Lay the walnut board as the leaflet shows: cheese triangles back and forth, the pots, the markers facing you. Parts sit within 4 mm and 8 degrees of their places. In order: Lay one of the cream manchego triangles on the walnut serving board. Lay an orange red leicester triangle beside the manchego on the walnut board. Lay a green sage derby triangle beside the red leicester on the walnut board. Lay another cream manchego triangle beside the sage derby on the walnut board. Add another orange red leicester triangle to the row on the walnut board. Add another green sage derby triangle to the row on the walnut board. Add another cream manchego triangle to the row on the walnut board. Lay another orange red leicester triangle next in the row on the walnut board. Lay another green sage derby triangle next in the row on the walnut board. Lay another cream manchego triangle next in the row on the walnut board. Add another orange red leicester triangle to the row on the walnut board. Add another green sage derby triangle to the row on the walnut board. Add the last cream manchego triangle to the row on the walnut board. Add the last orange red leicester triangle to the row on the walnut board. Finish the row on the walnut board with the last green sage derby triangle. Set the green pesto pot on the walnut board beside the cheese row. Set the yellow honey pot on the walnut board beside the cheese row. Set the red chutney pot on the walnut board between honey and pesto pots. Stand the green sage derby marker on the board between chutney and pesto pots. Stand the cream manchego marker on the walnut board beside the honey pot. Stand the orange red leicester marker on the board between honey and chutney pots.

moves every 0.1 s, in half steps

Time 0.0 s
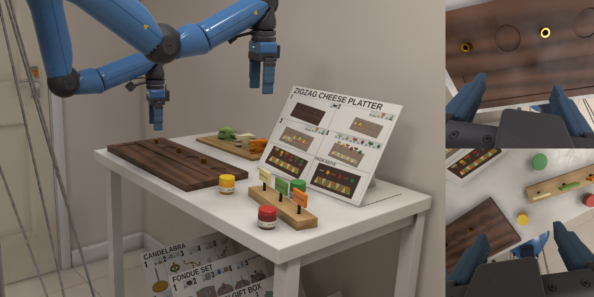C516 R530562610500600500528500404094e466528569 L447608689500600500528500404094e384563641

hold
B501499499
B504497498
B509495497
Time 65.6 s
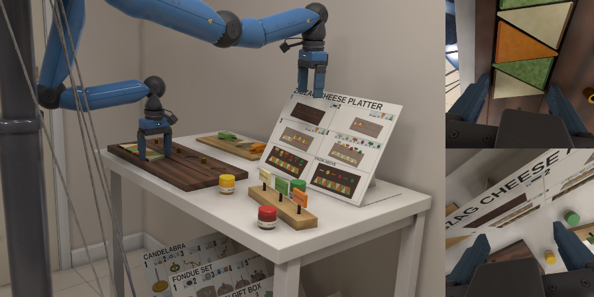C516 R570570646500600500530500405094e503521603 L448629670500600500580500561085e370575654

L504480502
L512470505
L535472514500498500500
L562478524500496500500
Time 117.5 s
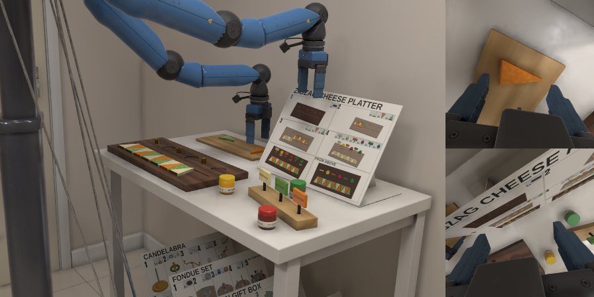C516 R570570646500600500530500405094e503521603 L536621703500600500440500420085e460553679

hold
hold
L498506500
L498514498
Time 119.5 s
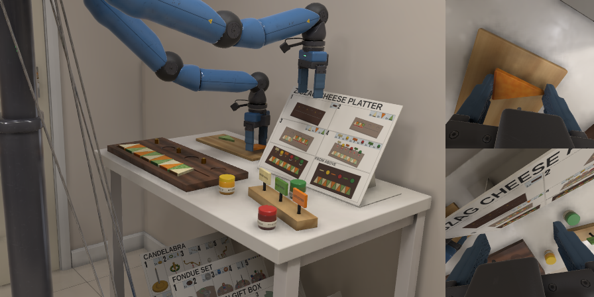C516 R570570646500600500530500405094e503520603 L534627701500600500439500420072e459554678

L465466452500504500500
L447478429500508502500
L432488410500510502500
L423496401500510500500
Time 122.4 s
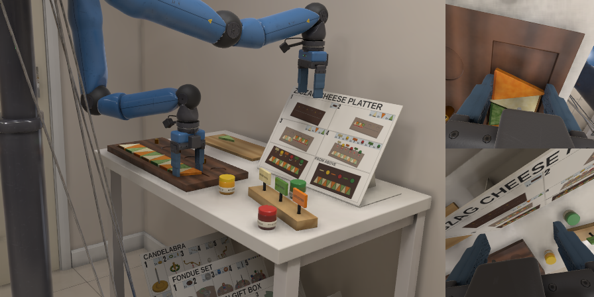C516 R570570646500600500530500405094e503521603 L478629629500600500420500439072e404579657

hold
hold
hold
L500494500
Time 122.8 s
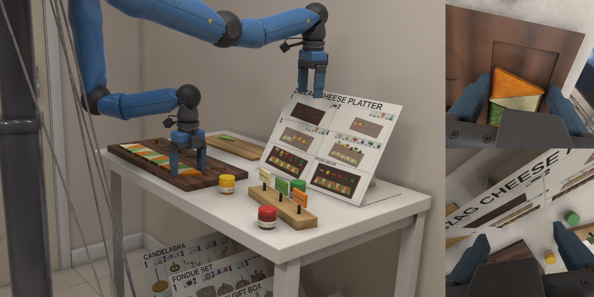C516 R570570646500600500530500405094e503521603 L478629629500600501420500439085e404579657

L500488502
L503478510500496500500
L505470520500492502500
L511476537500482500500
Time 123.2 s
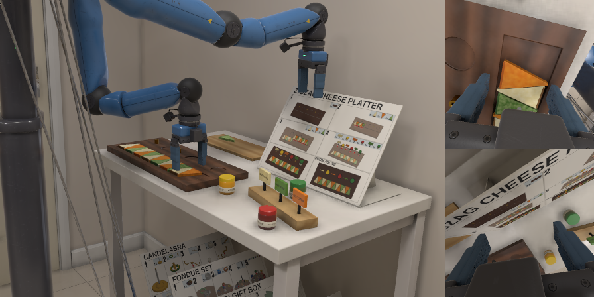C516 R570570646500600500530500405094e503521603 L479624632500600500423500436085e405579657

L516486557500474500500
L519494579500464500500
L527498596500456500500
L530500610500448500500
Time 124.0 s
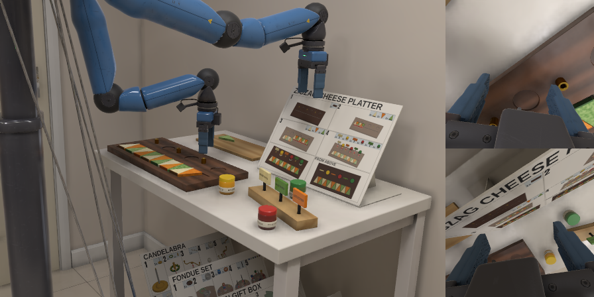C516 R570570646500600500530500405094e503521603 L492623678499600499487499401085e413578662

L536496624502442500500
L534496624502442500500
L534496624502442500500
L534496624502444500500
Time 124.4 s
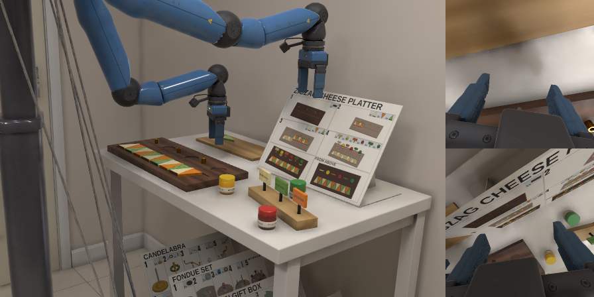C516 R570570646500600500530500405094e503521603 L499622705499600499530499405085e426575671

L534494624502444500500
L534496622502444500500
L534496618502446500500
L529496604502452500500
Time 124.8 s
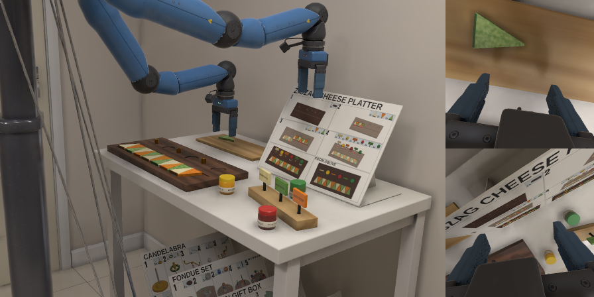C516 R570570646500600500530500405094e503521603 L506622731499600499566500425085e439566686

L526496588502458500500
L518496565502468498500
L513496543502480498500
L508498524502490500500
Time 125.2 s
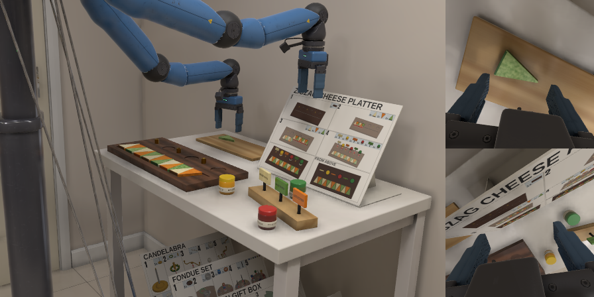C516 R570570646500600500530500405094e503521603 L510621744500600499580500440085e446557696

L505498512502494500500
hold
L500498500
hold
hold
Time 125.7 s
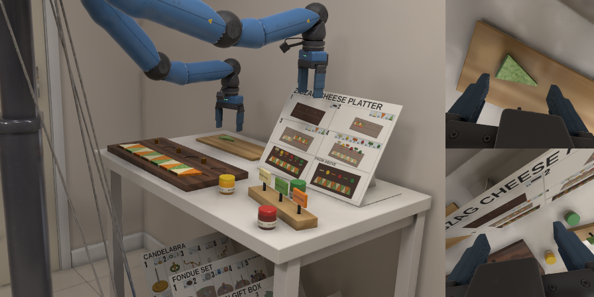C516 R570570646500600500530500405094e503521603 L510621745500600500581500442085e447556697

L500506500500508500500
L500514500500520500500
L500524498500534500500
L500528498500544500500
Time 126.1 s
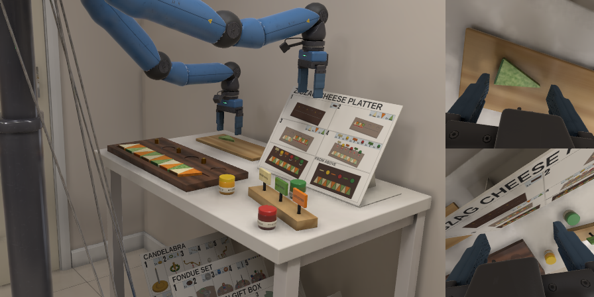C516 R570570646500600500530500405094e503521603 L510625744500600500568500427085e447556697

L500528500500538500500
L498526500500524500500
L498520500500512498500
L500514500
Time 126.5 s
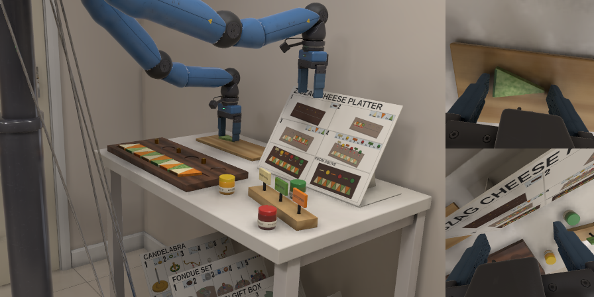C516 R570570646500600500530500405094e503521603 L510631745500600500556500417085e448555697

L500508498500500500500
L500502500500500500486
L500500500
hold
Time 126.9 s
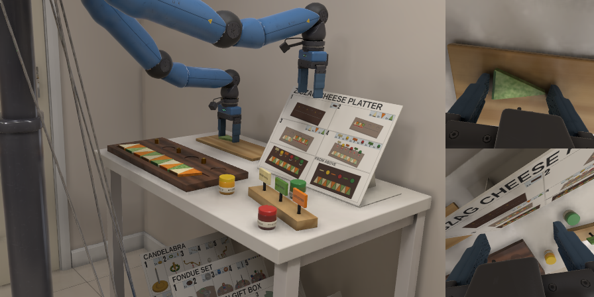C516 R570570646500600500530500405094e503521603 L510632745500600500556500417085e448555698

hold
hold
hold
hold
L500494500
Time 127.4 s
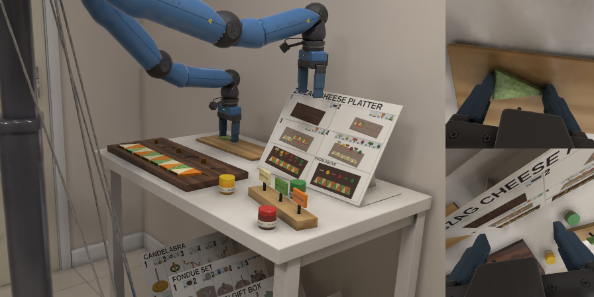C516 R570570646500600500530500405094e503521603 L510631745500600500556500417072e448555698

L498484498500498500497
L497466490500496500496
L495454480500492500508
L489456459500486500500
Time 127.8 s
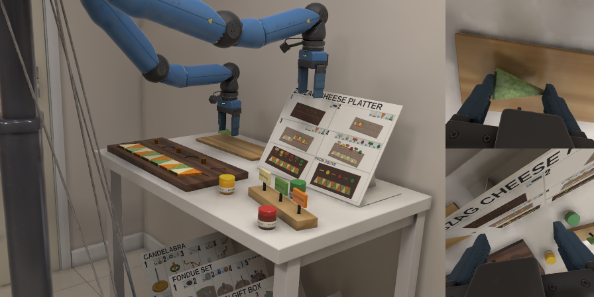C516 R570570646500600500530500405094e503520603 L510624742500600500560500420071e446558695

L486466439500478500500
L482480415500468502490
L479494395500460502500
L474500385498456500500
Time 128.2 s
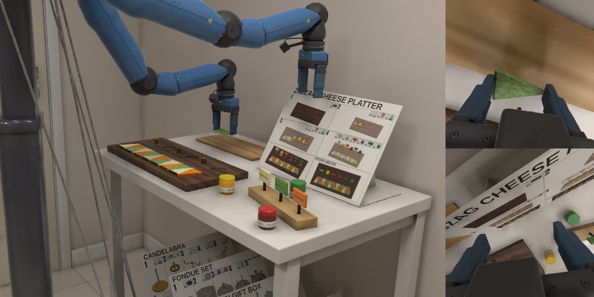C516 R570570646500600500530500405094e503520603 L506620722500600501578500437069e438567683

L483500423498470500500
hold
L500502498498500500503
hold
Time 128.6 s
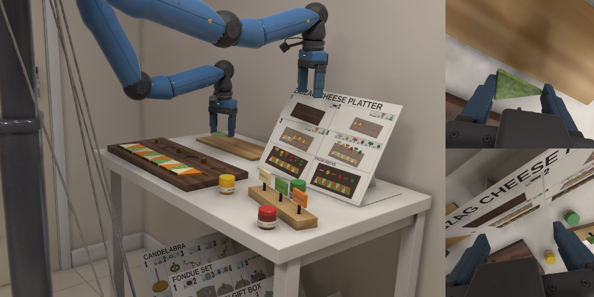C516 R570570646500600500530500405094e503520603 L504620715500600500583500444066e434570678

hold
hold
hold
hold
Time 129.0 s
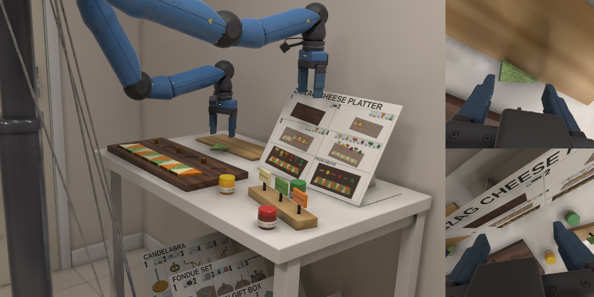C516 R570570646500600500530500405094e503521603 L504620715500600500583500444071e434570678

hold
hold
L498500500502500498500
L496500496506502494500
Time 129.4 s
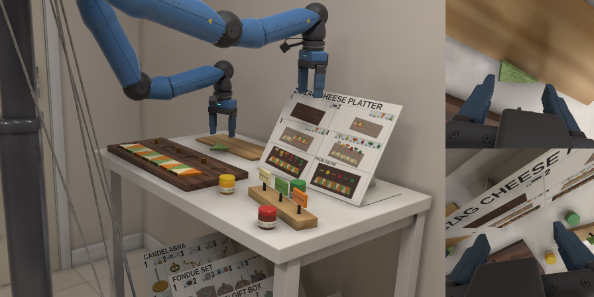C516 R570570646500600500530500405094e503521603 L504620715501600501583499444071e433571678

L494502494511504487515
L491504493515504481500
L489506491517506479500
L489506491519506479500
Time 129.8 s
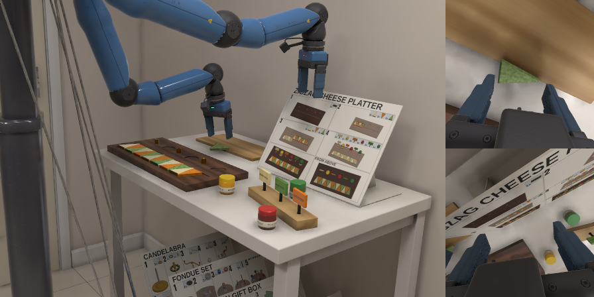C516 R570570646500600500530500405094e503520603 L502621714516598512580494440079e424575672

L489506493517506481500
L492504495511504485500
L496502496507502491500
L498502498504500496500
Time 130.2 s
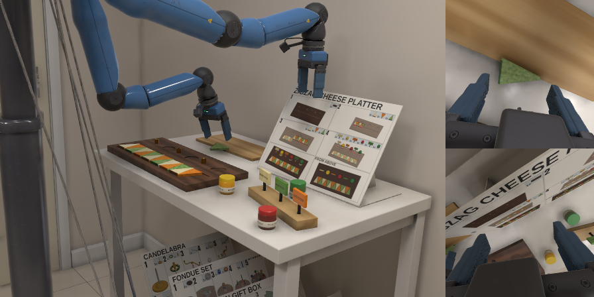C516 R570570646500600500530500405094e503520603 L501622713525595519578492438086e415578667

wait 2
L500498500
hold
L502504500
L504510502
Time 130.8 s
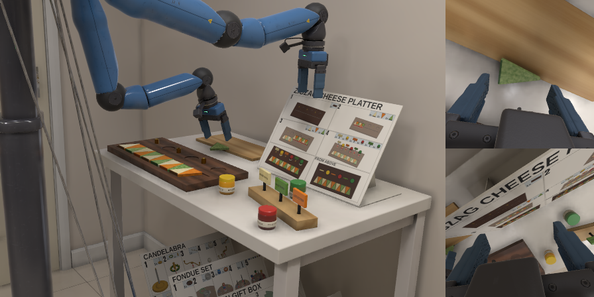C516 R570570646500600500530500405094e503521603 L501623713525595519578491438086e414578667

L504516504502502500500
L504522506502502498500
L506524506
L506522504
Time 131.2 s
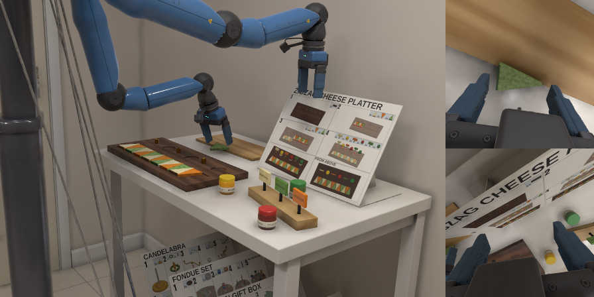C516 R570570646500600500530500405094e503521603 L502627714526595519577491437086e415578668

L506520504
L504518504
L502512504
L502506502
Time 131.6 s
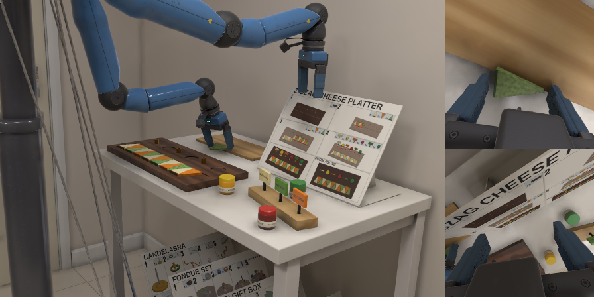C516 R570570646500600500530500405094e503521603 L503631714526595519577491437086e416578668

L502502500
L500502500500500500485
hold
hold
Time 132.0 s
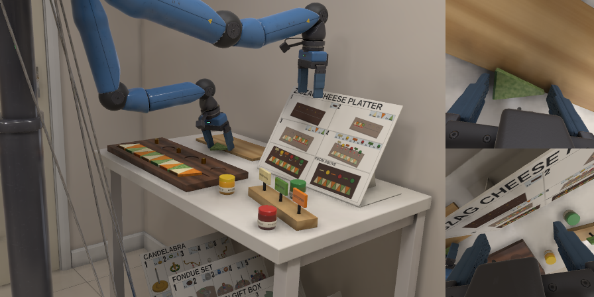C516 R570570646500600500530500405094e503521603 L503632715526595519577491437086e416578668

hold
hold
hold
L500498500
L500492498
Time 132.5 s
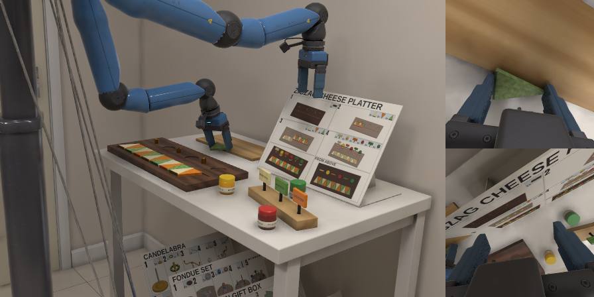C516 R570570646500600500530500405094e503521603 L503632715526595519577491437071e416578668

L500484496
L495468486498494502500
L492454470498486502500
L486456443496476504500
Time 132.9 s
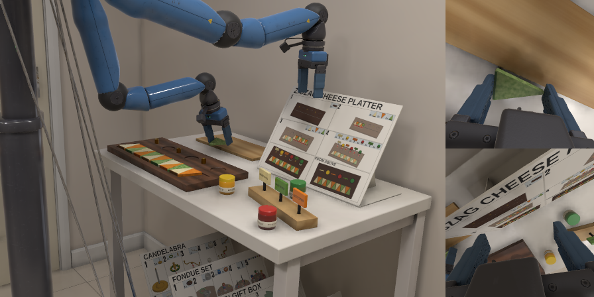C516 R570570646500600500530500405094e503520603 L503625711525595520581491441071e415578667

L480466415494466506500
L475482393491456509500
L472494380489450509500
L471502374488448507500
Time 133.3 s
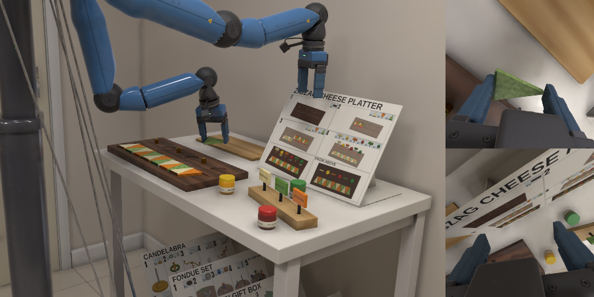C516 R570570646500600500530500405094e503520603 L497620689513597520595493470071e413578662

L471504372488446507500
L471504370486446505500
L471504368484448503500
L473508370484448503500
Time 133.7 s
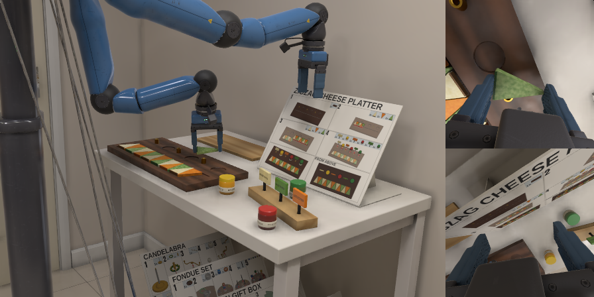C516 R570570646500600500530500405094e503520603 L491621661503599514599496510071e411579659

L473510370484446501500
L475508373484448499500
L476508381486452499500
L481506403488462499500
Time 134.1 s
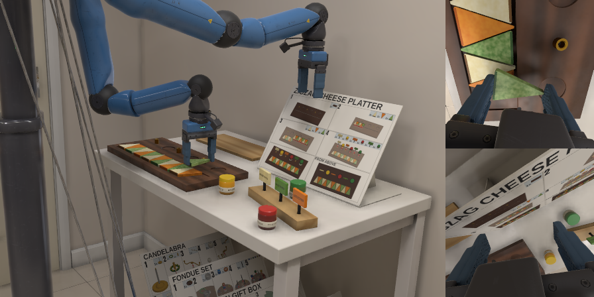C516 R570570646500600500530500405094e503520603 L486623634499600505588498547071e411579656

L487506427490472499500
L493504456494482498500
L497502480496492500500
L499500492
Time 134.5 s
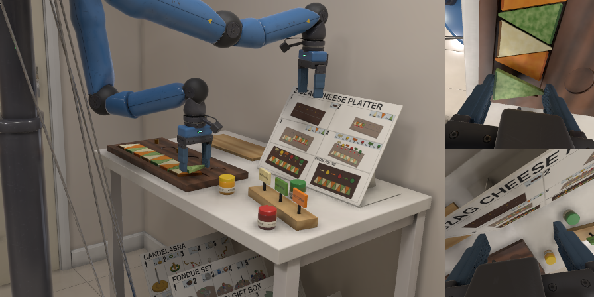C516 R570570646500600500530500405094e503520603 L484624623500600500580500560071e411579654

hold
hold
hold
L500508500500498500500
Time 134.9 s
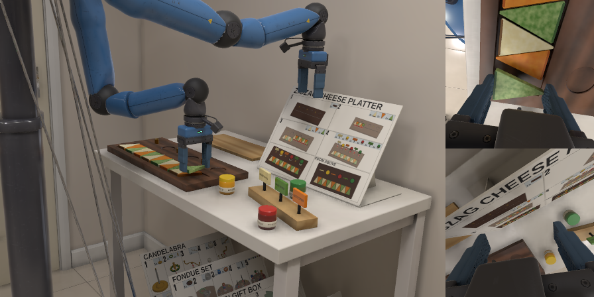C516 R570570646500600500530500405094e503521603 L484624623500600500580500560071e412578654

L500516500
L498518500500498498500
L498518500
L498514502
